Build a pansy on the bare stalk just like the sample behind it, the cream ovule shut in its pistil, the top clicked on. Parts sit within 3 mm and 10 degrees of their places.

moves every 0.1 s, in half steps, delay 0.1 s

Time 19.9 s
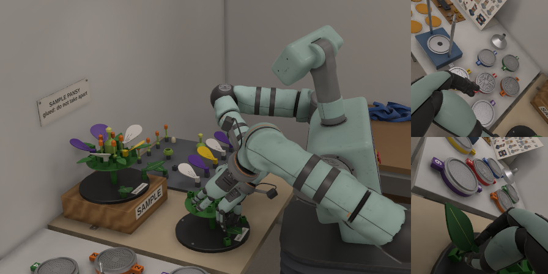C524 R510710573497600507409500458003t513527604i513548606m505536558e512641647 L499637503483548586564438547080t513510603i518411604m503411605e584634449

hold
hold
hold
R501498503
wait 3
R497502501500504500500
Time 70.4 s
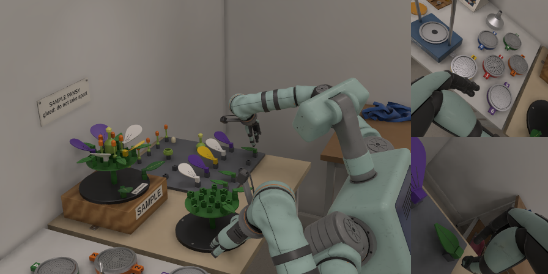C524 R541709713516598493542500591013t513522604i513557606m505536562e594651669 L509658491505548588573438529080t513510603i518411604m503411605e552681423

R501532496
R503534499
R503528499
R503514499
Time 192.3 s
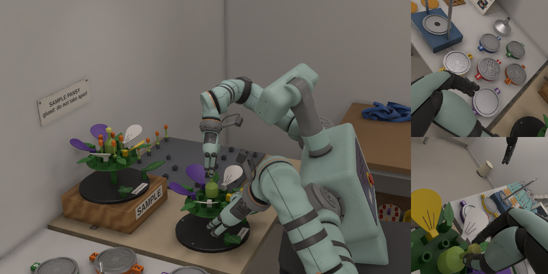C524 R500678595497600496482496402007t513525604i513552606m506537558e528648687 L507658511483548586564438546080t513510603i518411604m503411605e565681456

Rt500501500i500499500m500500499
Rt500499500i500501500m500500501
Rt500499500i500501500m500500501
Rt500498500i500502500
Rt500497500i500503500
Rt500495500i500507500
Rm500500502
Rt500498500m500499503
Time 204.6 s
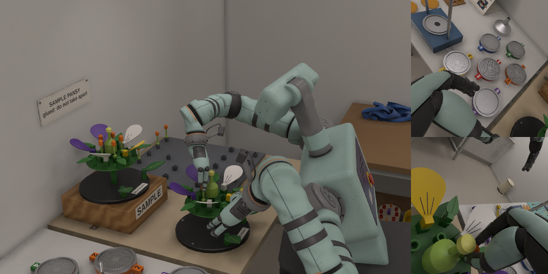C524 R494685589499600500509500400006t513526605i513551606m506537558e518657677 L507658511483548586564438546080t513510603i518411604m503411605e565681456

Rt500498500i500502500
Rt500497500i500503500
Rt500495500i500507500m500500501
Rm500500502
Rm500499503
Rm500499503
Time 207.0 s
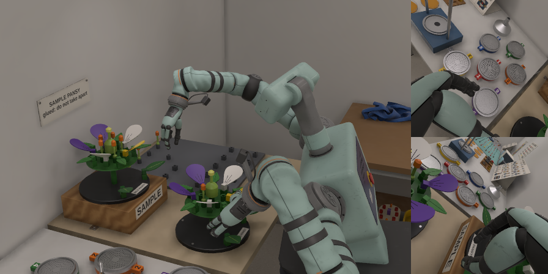C524 R467673640500600500435500424014t513521605i513558606m506536562e538650698 L507658511483548586564438546080t513510603i518411604m503411605e565681456

R451506601502546501500
R449508601502546501500
R449510599502544501500
R449514599502544501500e494504498
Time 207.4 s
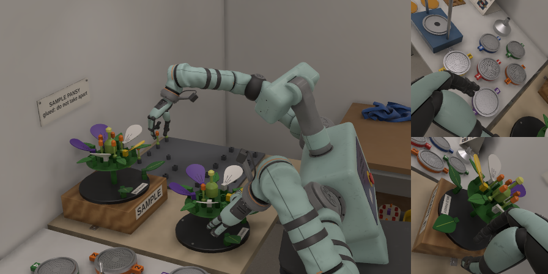C524 R454675665501600500411501455014t513521605i513558606m506536562e540651700 L507658511483548586564438546080t513510603i518411604m503411605e565681456

R449518599501546503500e488504493
R450520597501546503500e484506490
R451524595502544501500
R451534593502544501500
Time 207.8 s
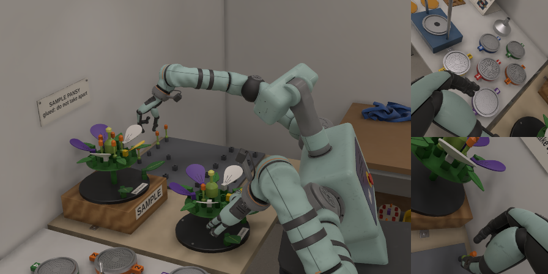C524 R444680685501600500401501484014t513521605i513558606m506536562e538652699 L507658511483548586564438546080t513510603i518411604m503411605e565681456

R453542589501542503500
R458554581504538501500
R465562566504532501500
R476558542501520503500
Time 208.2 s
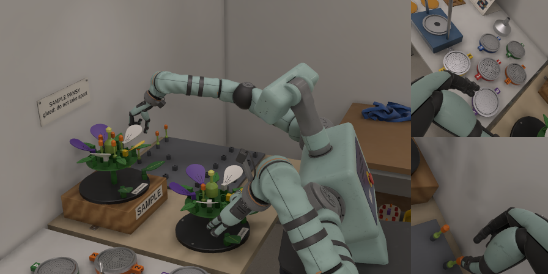C524 R434692703501600500401501513014t513521605i513558606m506536562e530658694 L506658511483548586564438546080t513510603i518411604m503411605e565681456

R489546519501510503500
R499526504
hold
hold
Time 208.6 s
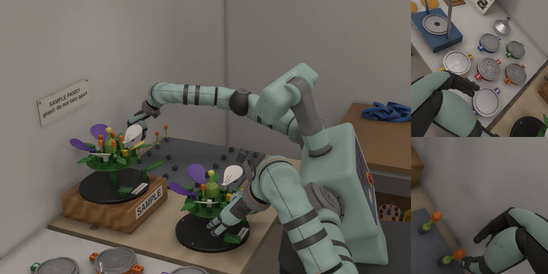C524 R433699706500600501402500517014t513521605i513558606m506536562e529661693 L507658511483548586564438546080t513510603i518411604m503411605e565681456

hold
hold
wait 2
R503496497
hold
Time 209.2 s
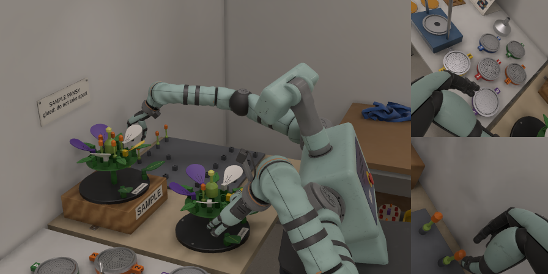C524 R433699705500600501402500517014t513521605i513558606m506536562e529661693 L507658511483548586564438546080t513510603i518411604m503411605e565681456

R505498498
hold
hold
R504514501
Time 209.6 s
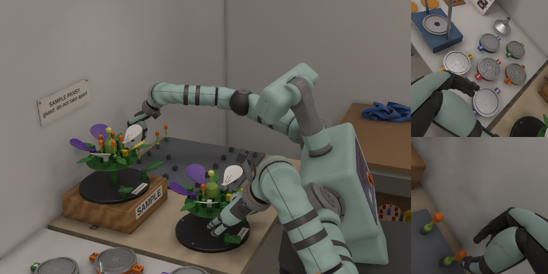C524 R433699705500600501402500517014t513521605i513558606m506536562e529661693 L507658511483548586564438546080t513510603i518411604m503411605e565681456

R504530501498500499500
R504534501
R502528501
R503512499
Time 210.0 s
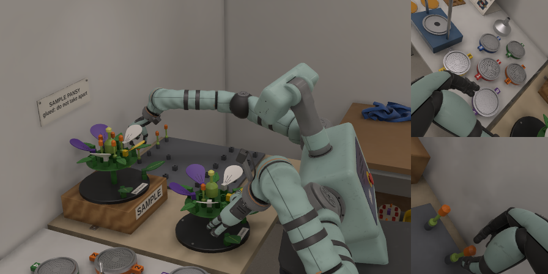C524 R433706705500600500401500517014t513521605i513558606m506536562e529665694 L507658511483548586564438546080t513510603i518411604m503411605e565681456

hold
R504496499
hold
Rt500503500i500495500
Rt500506500i500493500
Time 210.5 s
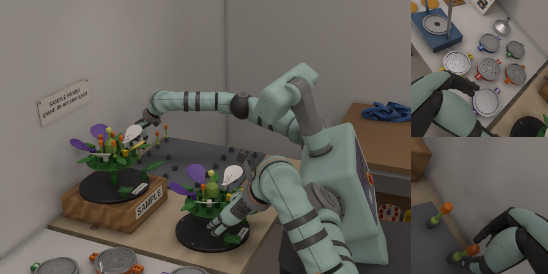C524 R433707705500600500402500517013t513521605i513557606m506536562e529665694 L507658511483548586564438546080t513510603i518411604m503411605e565681456

Ri500493500
Rt499505500i500493500
Rt500505500i501493500
Rt500503500i501494500
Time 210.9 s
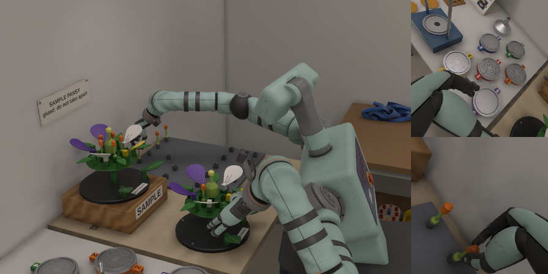C524 R433707705500600500401500517004t513527605i513550607m506536562e529665694 L507658511483548586564438546080t513510603i518411604m503411605e565681456

Rt501504499i501494498m500500499
Rm500500498
R504496499m500500497
R504484499
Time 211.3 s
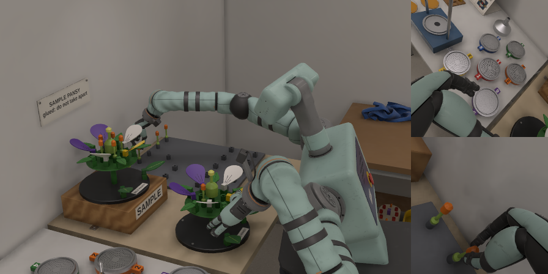C524 R433707705500600500402500517003t513526605i514549606m506536561e529665694 L507658511483548586564438546080t513510603i518411604m503411605e565681456

R504466499m500500498
R505444498
R510424495500498500500
R524408487500494500500m500501498e513454498
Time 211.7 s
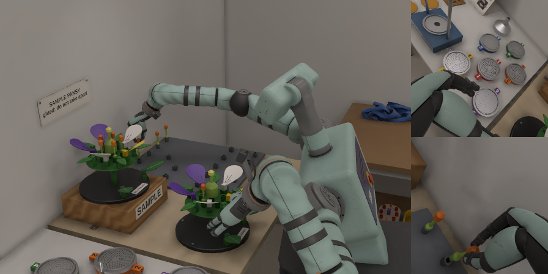C524 R434696705500600500401500517003t513526605i514549606m506536559e529660694 L507658511483548586564438546080t513510603i518411604m503411605e565681456

R540396478500490500500
R558400468500484500500
R571412458500480500500
R580424450500478500500
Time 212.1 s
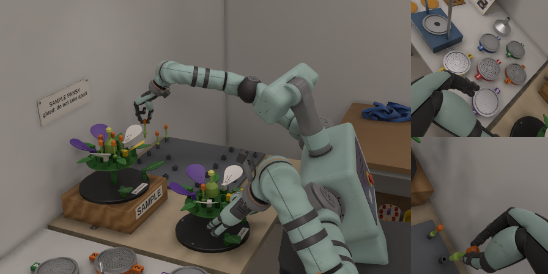C524 R445675698500600501400500505004t513526605i514549606m506537557e540650699 L507658511483548586564438546080t513510603i518411604m503411605e565681456

R582434443498476499500
R585444435499472497500
R585450429499470497500
R583456424499470497500
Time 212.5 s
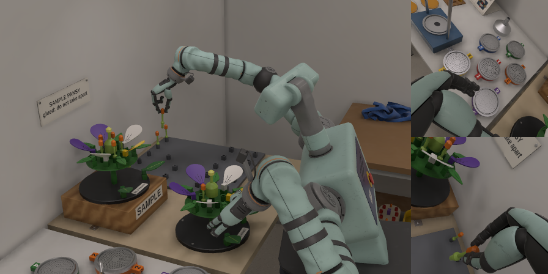C524 R463662684499600501401499485004t513526605i514549606m506537557e552645706 L507658511483548586564438546080t513510603i518411604m503411605e565681456

R582464419499470497500e535482508
R578468413498468499500e530482505
R574472408498468499500
R569478404497468497500
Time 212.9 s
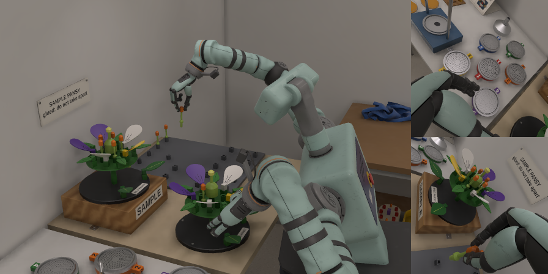C524 R480656665499600501407499463004t513526605i514549606m506537557e560641707 L507658511483548586564438546080t513510603i518411604m503411605e565681456

R566480400497466497500
R559484396499466497500
R554488392498468499500
R548494390498468499500
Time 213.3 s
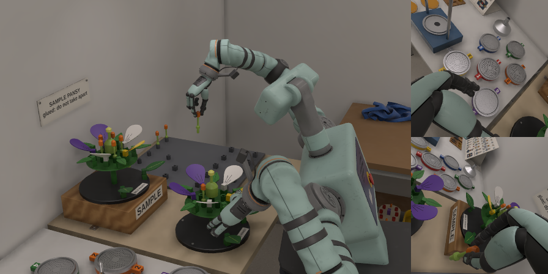C524 R493653642499600501419500441004t513526605i514549606m506537557e558638705 L507658511483548586564438546080t513510603i518411604m503411605e565681456

R543498388498466499500
R535502385498468499500
R530506383498468499500e443480452
R526512382498468499500
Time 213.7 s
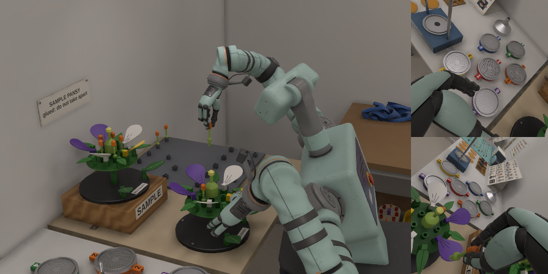C524 R500653617500600501436500423004t513526605i514549606m506537557e547634696 L507658511483548586564438546080t513510603i518411604m503411605e565681456

R521518384498470499500
R516528387498472499500
R510542395498474499500
R507568428496482501500
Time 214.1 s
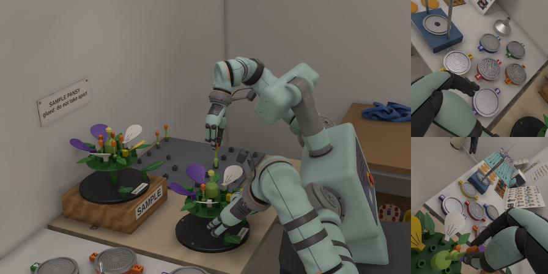C524 R503660592500600502454501411004t513526605i514549606m506537557e532633681 L507658511483548586564438546080t513510603i518411604m503411605e565681456

R505590463496490501500
R504580489
R503556499
R504528499
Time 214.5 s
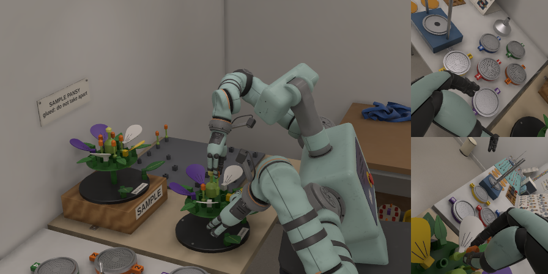C524 R504677587500600500458500409004t513526605i514549606m506537557e527641681 L506658511483548586564438546080t513510603i518411604m503411605e565681456

hold
R502498501
hold
hold
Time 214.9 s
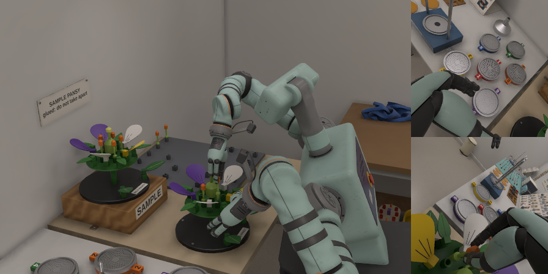C524 R504678587500600500458500409004t513526605i514549606m506537557e526641681 L507658511483548586564438546080t513510603i518411604m503411605e565681456

hold
R501496503
R501496504
hold
hold
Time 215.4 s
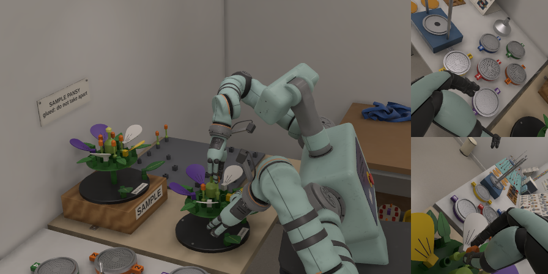C524 R503678588500600500458500409004t513526605i514549606m506537557e527642681 L507658511483548586564438546080t513510603i518411604m503411605e565681456

hold
R503498499506500500500
R503502497511500500500
R501506496509500499500
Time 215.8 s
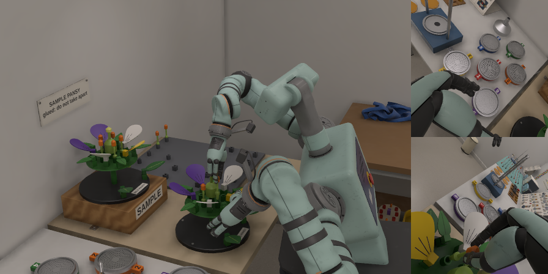C524 R503679587500600504458504410004t513526605i514549606m506537557e526640679 L507658511483548586564438546080t513510603i518411604m503411605e565681456

R503508499506500500500
R502512501
R504516501
R504518501
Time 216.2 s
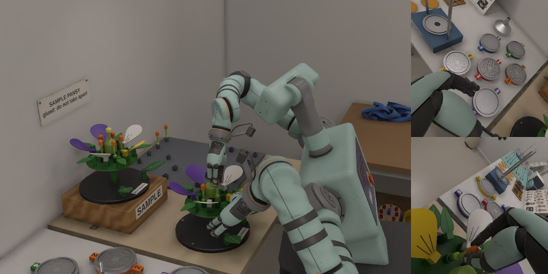C524 R503682587500600507458506410004t513526605i514549606m506537557e525641678 L507658511483548586564438546080t513510603i518411604m503411605e565681456

R502516501
R502508501
hold
hold
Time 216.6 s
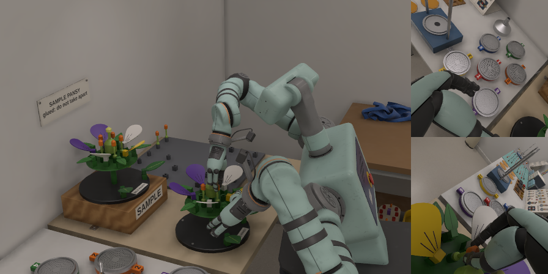C524 R503685587500600507457506410004t513526605i514549606m506537557e524642678 L507658511483548586564438546080t513510603i518411604m503411605e565681456

Ri500497499
Rt500501500i500499500
Rt500499500i500501500
Rt500498500i500501500
Rt500498500i500502500
